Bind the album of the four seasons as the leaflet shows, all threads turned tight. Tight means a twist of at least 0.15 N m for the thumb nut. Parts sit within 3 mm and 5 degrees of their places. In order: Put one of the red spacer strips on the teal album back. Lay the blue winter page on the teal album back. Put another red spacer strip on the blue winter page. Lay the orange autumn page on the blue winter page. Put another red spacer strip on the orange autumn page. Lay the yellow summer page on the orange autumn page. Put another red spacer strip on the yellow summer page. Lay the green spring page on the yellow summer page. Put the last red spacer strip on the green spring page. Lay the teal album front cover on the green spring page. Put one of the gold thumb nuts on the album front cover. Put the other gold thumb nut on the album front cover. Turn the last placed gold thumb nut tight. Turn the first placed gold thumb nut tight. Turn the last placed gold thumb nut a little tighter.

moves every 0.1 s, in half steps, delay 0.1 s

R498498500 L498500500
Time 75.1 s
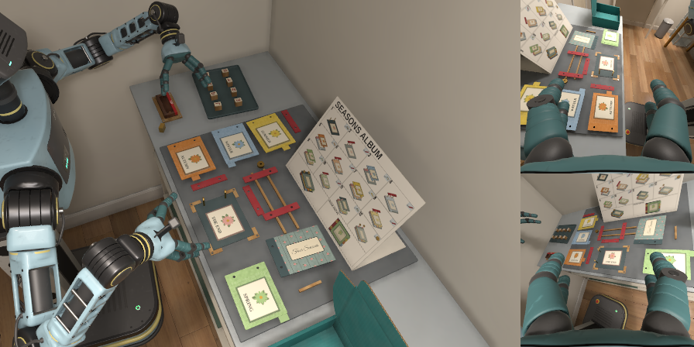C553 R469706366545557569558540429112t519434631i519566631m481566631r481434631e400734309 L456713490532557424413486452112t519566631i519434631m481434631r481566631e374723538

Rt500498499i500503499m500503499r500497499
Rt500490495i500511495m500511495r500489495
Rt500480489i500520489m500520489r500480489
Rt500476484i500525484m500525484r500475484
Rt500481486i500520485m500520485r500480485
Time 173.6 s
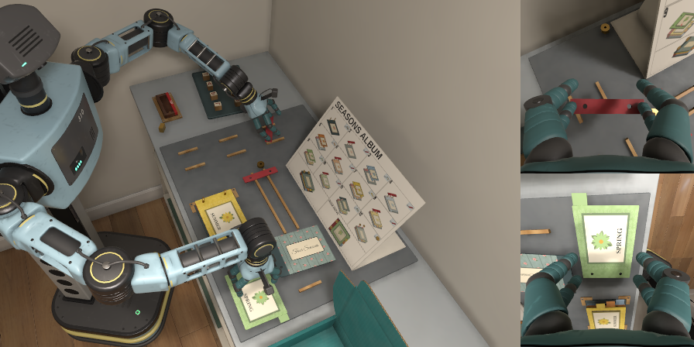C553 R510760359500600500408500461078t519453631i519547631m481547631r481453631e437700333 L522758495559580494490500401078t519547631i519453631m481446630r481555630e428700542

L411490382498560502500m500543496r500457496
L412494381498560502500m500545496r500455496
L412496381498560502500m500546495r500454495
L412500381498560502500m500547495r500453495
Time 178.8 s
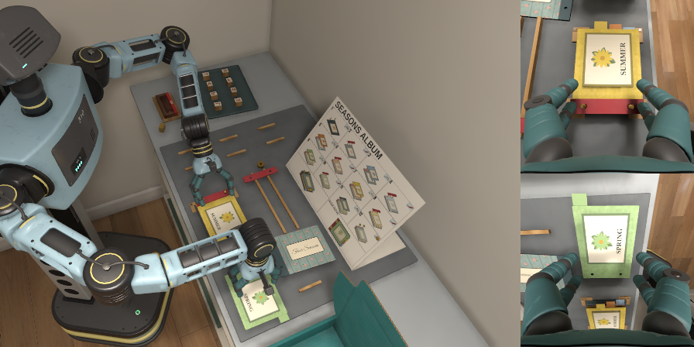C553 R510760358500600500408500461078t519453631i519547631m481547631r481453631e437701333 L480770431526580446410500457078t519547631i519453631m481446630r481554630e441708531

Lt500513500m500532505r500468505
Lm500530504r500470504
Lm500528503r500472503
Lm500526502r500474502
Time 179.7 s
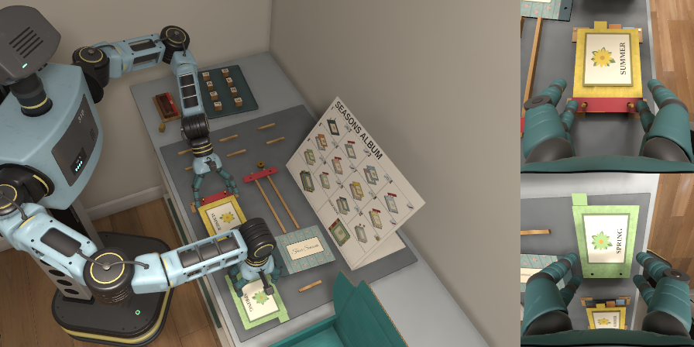C553 R510760358500600500408500461078t519453631i519547631m481547631r481453631e437701333 L480770431525580446410500457109t519562631i519437631m481447635r481554635e441708531

L498492500m500515501r500485501
L498494500m500513501r500486501
L498494500m500511501r500488501
Lm500510500r500490501
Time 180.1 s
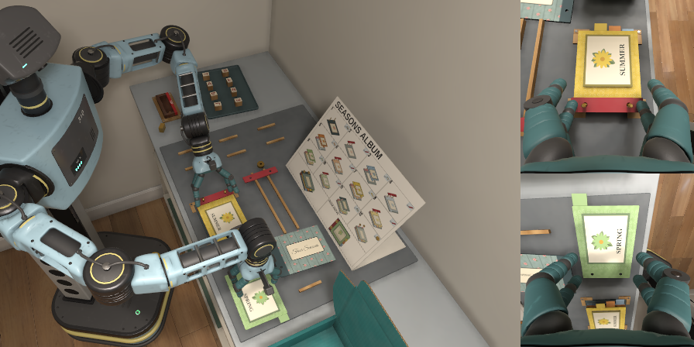C553 R510760358500600500408500461078t519453631i519547631m481547631r481453631e437701333 L480768431526580446410500457109t519562631i519437631m481446634r481554634e441707531

L498496500m500508500r500492500
Lm500507500r500494500
Lm500505500r500495500
Lm500503501r500497501
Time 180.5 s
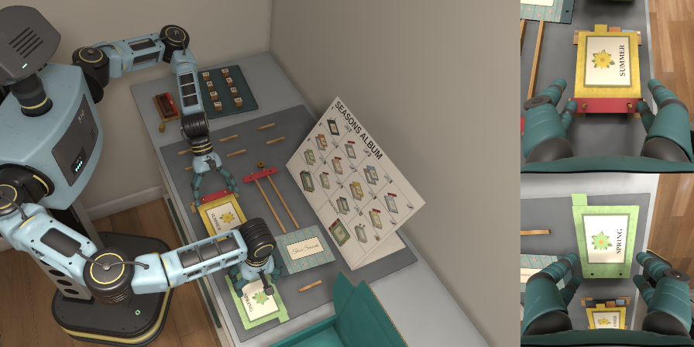C553 R510760358500600500408500461078t519453631i519547631m481547631r481453631e437701333 L480768431526580446410500457109t519562631i519437631m481446633r481554633e441707531

Lm500501501r500499501
Lm500500501r500501500
Lm500498500r500502500
L498498500m500495499r500505499
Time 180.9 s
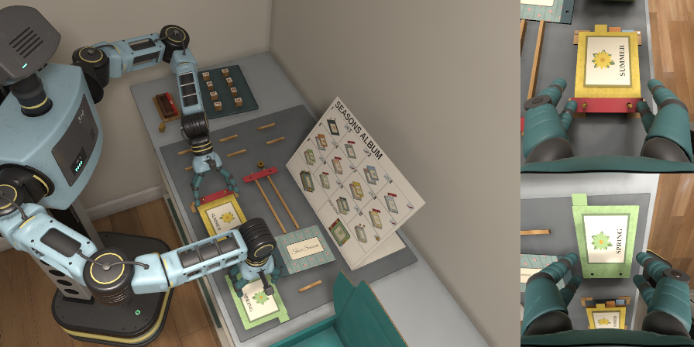C553 R510760358500600500408500461078t519453631i519547631m481547631r481453631e437701333 L480768431526580446410500457109t519562631i519437631m481446633r481554633e441707531

Lm500493498r500507498
Lm500493498r500507498
hold
hold
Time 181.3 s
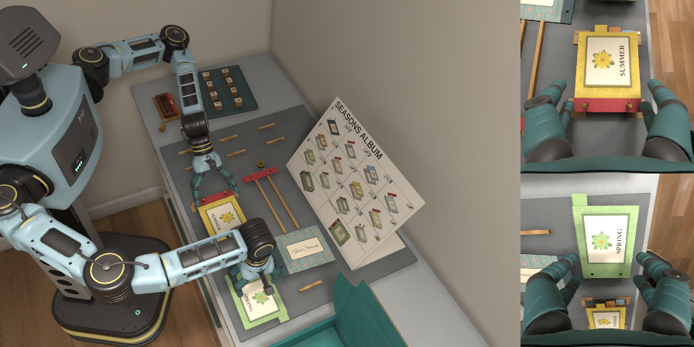C553 R510760358500600500408500461078t519453631i519547631m481547631r481453631e437701333 L480768431526580446410500457109t519562631i519437631m481440632r481560632e441707531

R498518500 L499476504
R500540500 L502456513500494500500
R500562502 L510446543500476500500
R500570502500502500500 L518454575500456500500
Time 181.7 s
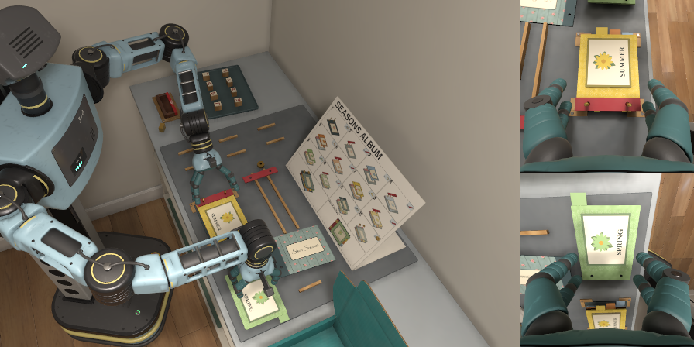C553 R510763358500600500408500461078t519453631i519547631m481547631r481453631e438702333 L480765431526580446410500456109t519562631i519437631m481438631r481562631e441706532

R498566500 L526464605500438500500e443474550
R498552502 L531472622502428500500
R498530500 L534478629502424502500
L535486631502422502500
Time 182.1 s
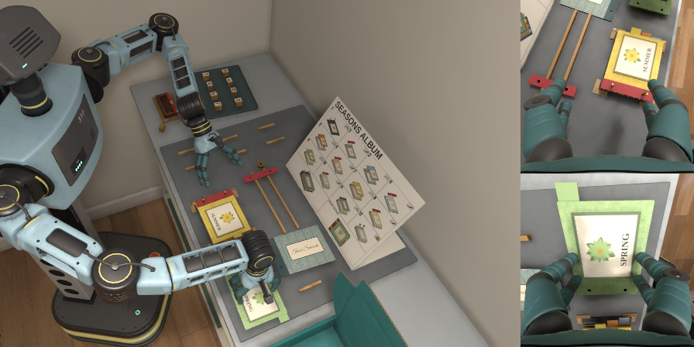C553 R511774359500600500408500461078t519453631i519547631m481547631r481453631e438707336 L484758447541580457428500430109t519562631i519437631m481438631r481562631e431702540

L537494632502420502500
L535500629502422502500
L533504621502428502500
L530508608502436502500
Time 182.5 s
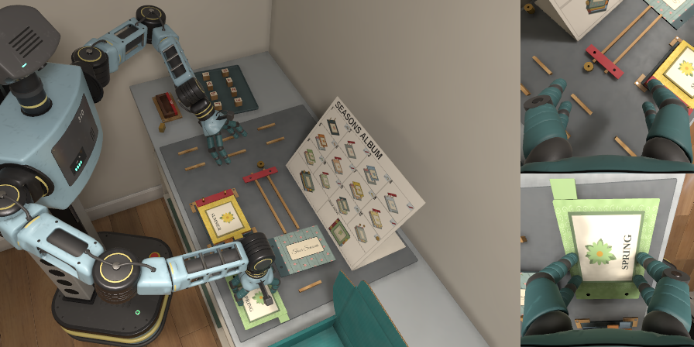C553 R511776359500600500408500461078t519453631i519547631m481547631r481453631e438708336 L491756471555581480468499405109t519562631i519437631m481438631r481562631e422700546

L524508584502448500500
L518508563502460500500
L509504536502476500500
L503502517
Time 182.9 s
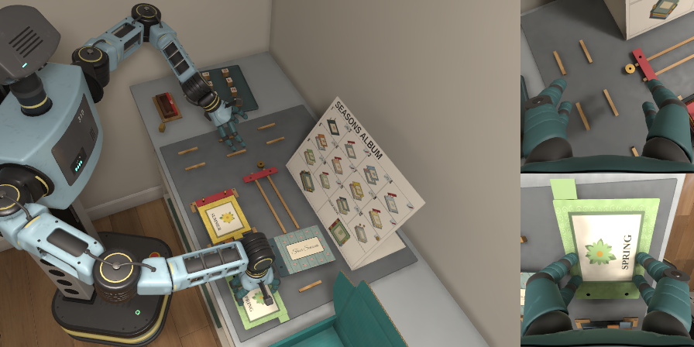C553 R511776359500600500408500461078t519453631i519547631m481547631r481453631e438708336 L496757487557582499500499400109t519562631i519437631m481438631r481562631e418700547

hold
hold
hold
Rt500512500i500488500m500488500r500512500
hold
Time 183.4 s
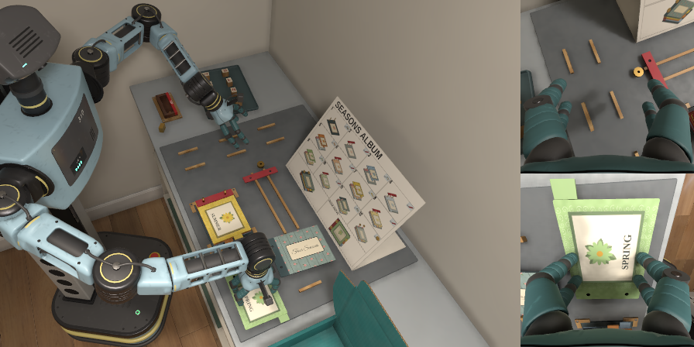C553 R511776359500600500408500461078t519453631i519547631m481547631r481453631e438708336 L497758490557582503505500400109t519562631i519437631m481438631r481562631e418700547

Rt500512500i500488500m500489500r500512500
Rt500503500i500495500m500496500r500504500
Rt500510499i500484498m500485498r500515498
Rt500517498i500474496m500474496r500525496
R496498499t500519497i500471495m500471495r500528495
R496494499
R498486500
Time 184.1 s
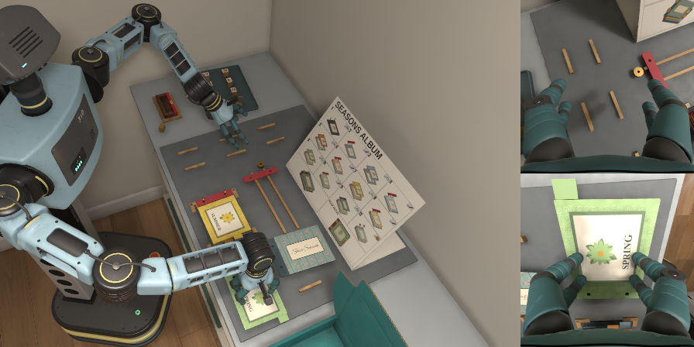C553 R511776359500600500408500461065t519460631i519541631m481541631r481460631e438708336 L497758490557582503505500400109t519562631i519437631m481438631r481562631e419700547

R498474500
R498466500
R498462500
R498468500
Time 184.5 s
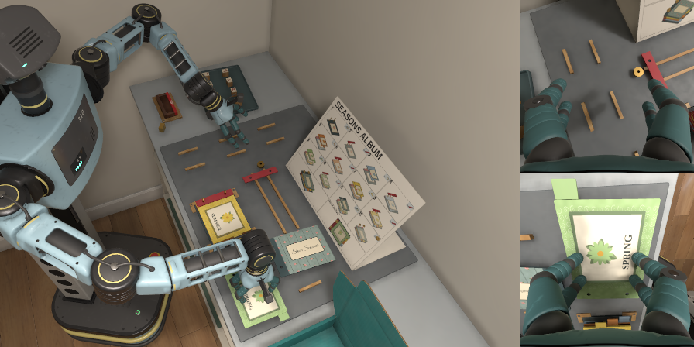C553 R511772359500600500408500461065t519460631i519541631m481541631r481460631e438706335 L497758490557582503505500400109t519562631i519437631m481438631r481562631e419700547

hold
R496492499
hold
hold
hold
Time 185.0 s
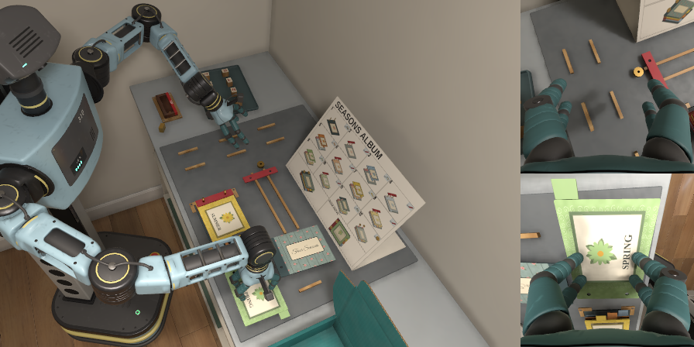C553 R511769359500600500408500461065t519460631i519541631m481541631r481460631e438704335 L497758490557582503505500400109t519562631i519437631m481438631r481562631e419700547

R483482533500498500500
R470466569
R455458605500496500500
R448464620
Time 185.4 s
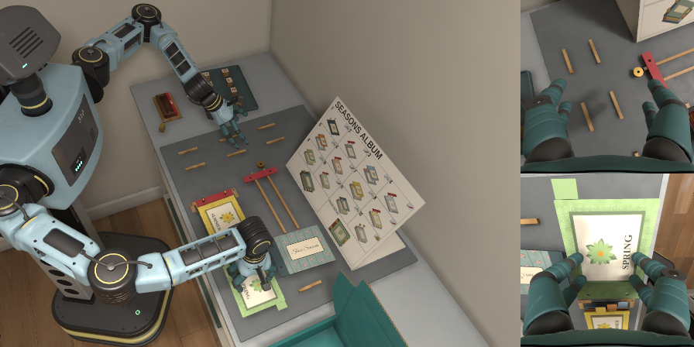C553 R508765366500600500408500461065t519460631i519541631m481541631r481460631e438704334 L497758490557582503505500400109t519562631i519437631m481438631r481562631e419700547

R444472630
R443480631502496502500
R443486631
R444494630502496500500
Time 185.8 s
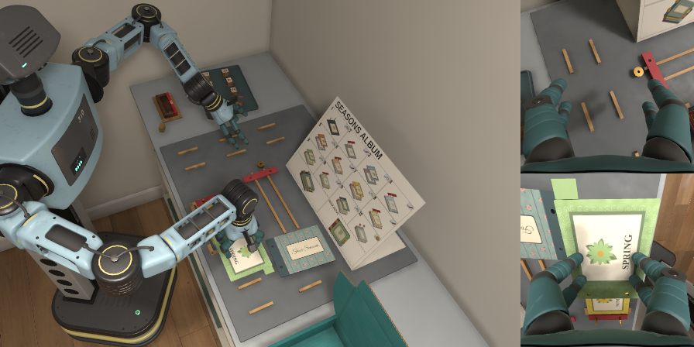C553 R499761388500600500409500459065t519460631i519541631m481541631r481460631e440702338 L497758490557582503505500400109t519562631i519437631m481438631r481562631e419700547

R448502618
R454510599500498500500
R469520565
R483528535
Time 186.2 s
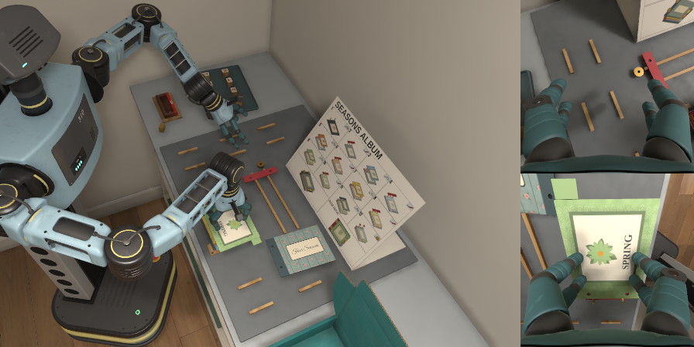C553 R490761408500600499409500458065t519460631i519541631m481541631r481460631e443703347 L497758490557582503505500400109t519562631i519437631m481438631r481562631e419700547

R494524511502498500500
R496512501
hold
hold
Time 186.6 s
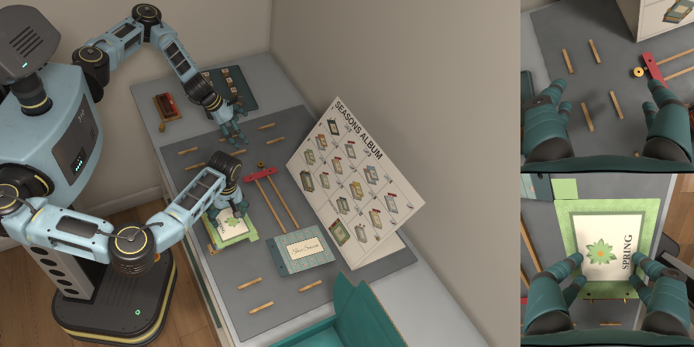C553 R489765411500600500410499457065t519460631i519541631m481541631r481460631e444705350 L497758490557582503505500400109t519562631i519437631m481438631r481562631e419700547

hold
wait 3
R491500513
R485502526
R478502537
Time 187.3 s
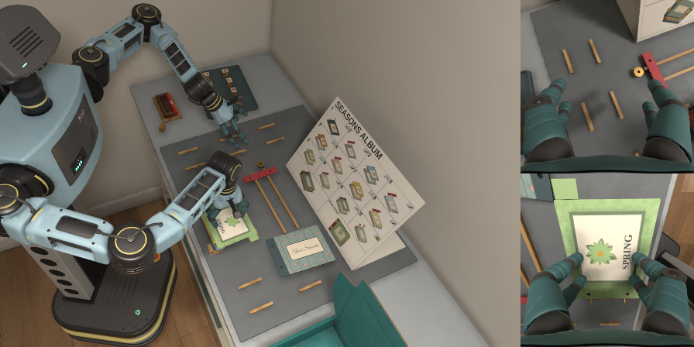C553 R489765412500600500410500457065t519460631i519541631m481541631r481460631e444705350 L497758490557582503505500400109t519562631i519437631m481438631r481562631e419700547

R479502535
R482500527
R488500518
hold
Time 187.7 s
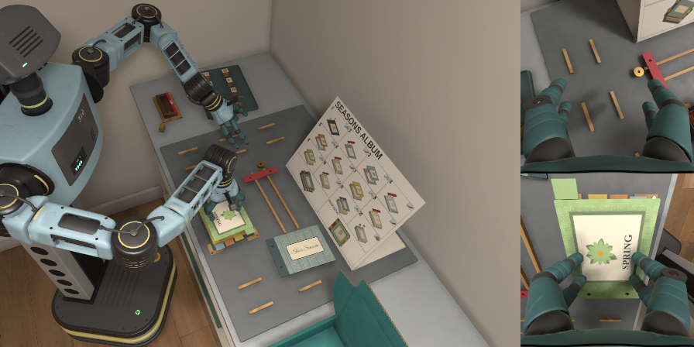C553 R486766418500600500410500457065t519460631i519541631m481541631r481460631e445705353 L497758490557582503505500400109t519562631i519437631m481438631r481562631e419700547

R495500503
hold
R498502500
R498504498
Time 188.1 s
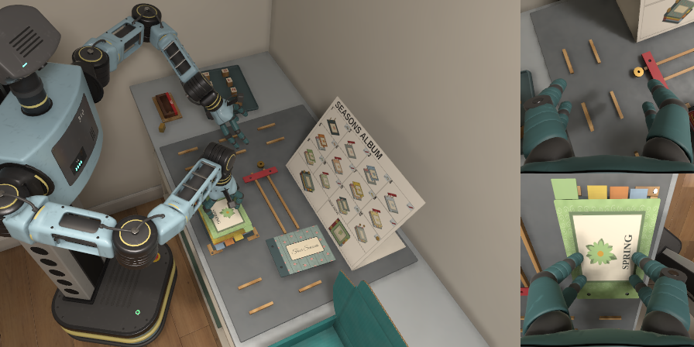C553 R485766419500600500410500457065t519460631i519541631m481541631r481460631e445705354 L497758490557582503505500400109t519562631i519437631m481438631r481562631e419700547

R498506498
R498508498
R498508498
R498508498
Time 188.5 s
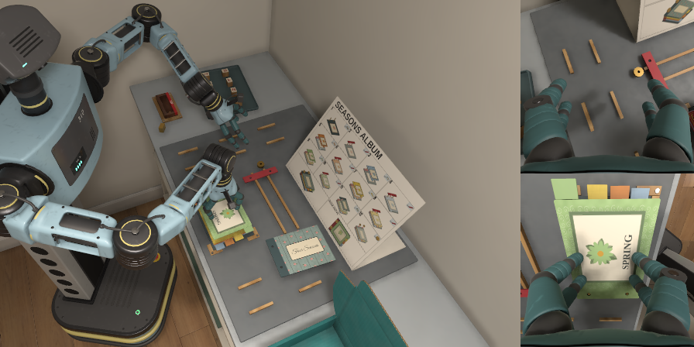C553 R485767419500600500410500457065t519460631i519541631m481541631r481460631e445706354 L497758490557582503505500400109t519562631i519437631m481438631r481562631e419700547

R498508498
R498506498
R498504500
hold
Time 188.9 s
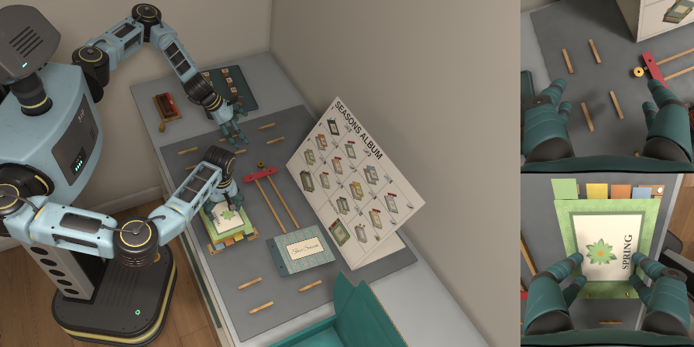C553 R486769419500600500410500457065t519460631i519541631m481541631r481460631e445707355 L497758490557582503505500400109t519562631i519437631m481438631r481562631e419700547

R496500501
R496500501
R494502499
R495502497
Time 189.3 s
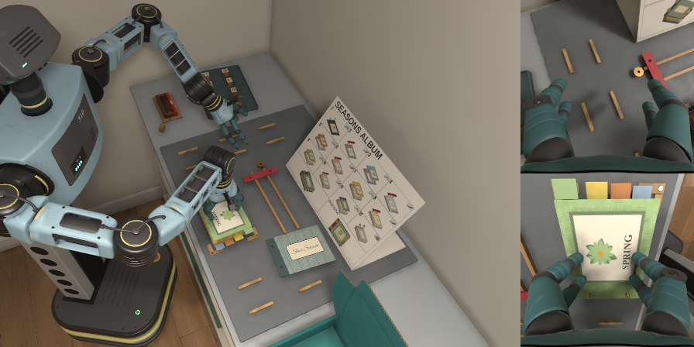C553 R485769419500600500410500457065t519460631i519541631m481541631r481460631e445707355 L497758490557582503505500400109t519562631i519437631m481438631r481562631e419700547

R495504495
R496504497
R498506498
R500508498
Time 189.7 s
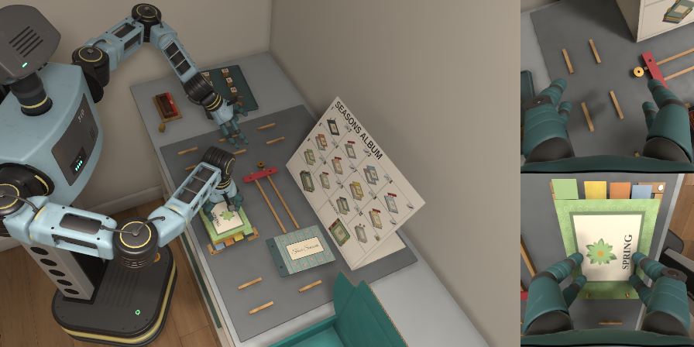C553 R485769419500600501410500457065t519460631i519541631m481541631r481460631e444707354 L497758490557582503505500400109t519562631i519437631m481438631r481562631e419700547

R498510498
Rt500510498
Rt500490503i500515503m500490500r500507500
Rt500489503m500488499r500508500
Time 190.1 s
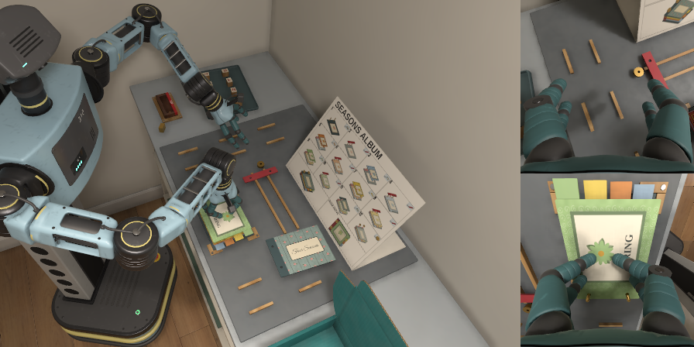C553 R485771419500600500410500457020t519478628i519514627m481541631r481461631e444708355 L497758490557582503505500400109t519562631i519437631m481438631r481562631e419700547

Rm500487499r500510499
Rt500494501m500486499r500512499
Rt500496500i500505500m500495499r500503499
Rt500483499i500515500m500514500r500486500
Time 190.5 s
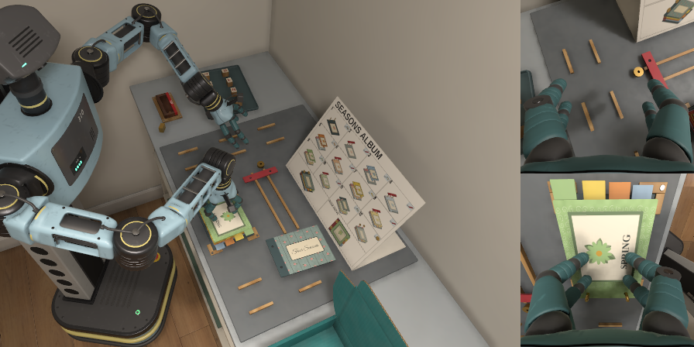C553 R485771419500600500410500457049t519468631i519532631m481530631r481470631e444708355 L497758490557582503505500400109t519562631i519437631m481438631r481562631e419700547

Rt500481499i500515500m500518501r500483501
Rt500482499i500512500
Rt500496500m500508500r500492500
Rt500503501
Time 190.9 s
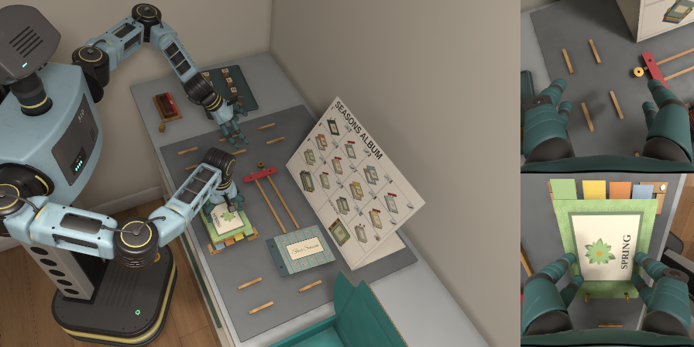C553 R485771419500600500410500457082t519448631i519546631m481545632r481455632e444708355 L497758490557582503505500400109t519562631i519437631m481438631r481562631e419700547

hold
R496490497t500503500
R496480497
R498472500
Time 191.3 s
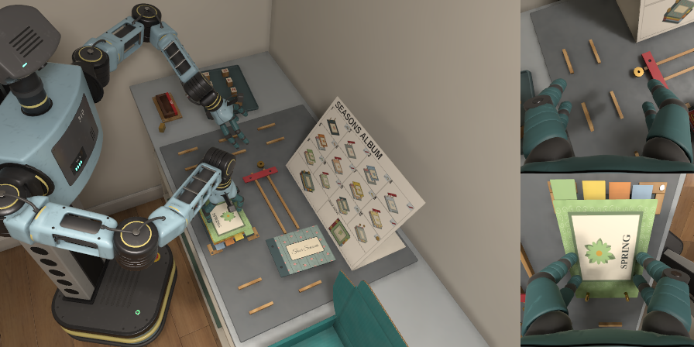C553 R485770419500600500410500457078t519453631i519547631m481547631r481453631e444707354 L497758490557582503505500400109t519562631i519437631m481438631r481562631e419700547

R498468500
R498468500
R498468498
R498476498
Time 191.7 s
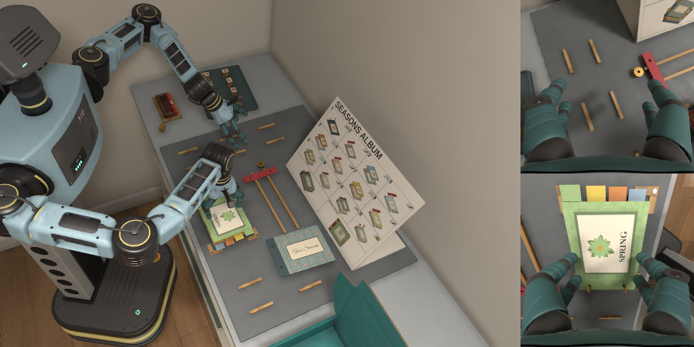C553 R485765419500600500410500457078t519453631i519547631m481547631r481453631e445705354 L497758490557582503505500400109t519562631i519437631m481438631r481562631e419700547

hold
hold
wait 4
R499492473496494497500 L505494485500514500500i500501500
R503484445491486494500 L514492470500532502500
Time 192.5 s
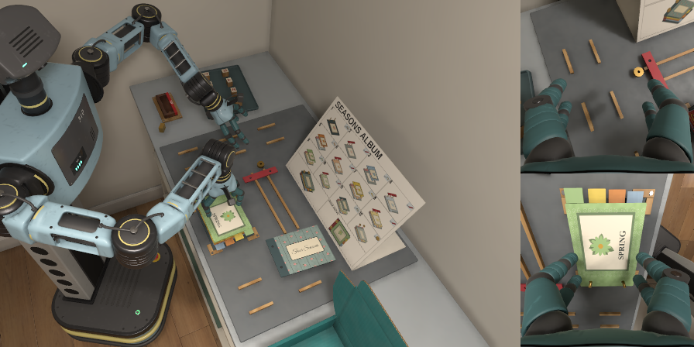C553 R485763419500600500410500457078t519453631i519547631m481547631r481453631e445704354 L497758490557582503505500400109t519562631i519437631m481438631r481562631e419700547

R506476409484476491500 L526488450502552502500
R509474383480468488500 L535486438502566502500
R511472363476464485500 L541488427502578502500
R511474353477462483500 L544492421501586504500
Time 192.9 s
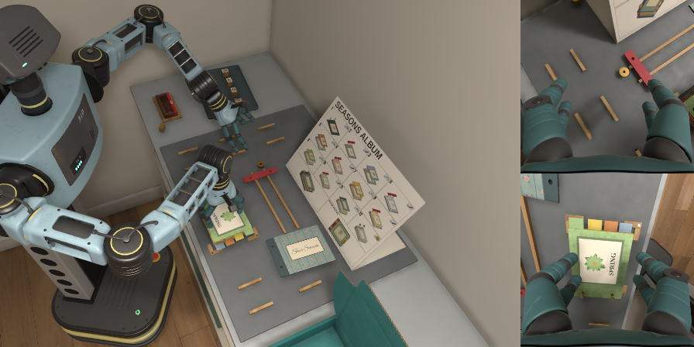C553 R486759406505600493416500446078t519453631i519547631m481547631r481453631e443701345 L501757483554583489479500402108t519562631i519438631m481438631r481562631e421700546

R510478349477460481500 L547496418501588504500
R510484347478458479500 L547500418502588502500
R510490345478458477500 L544504423502582502500
R510494345478460475500 L538508430502574500500
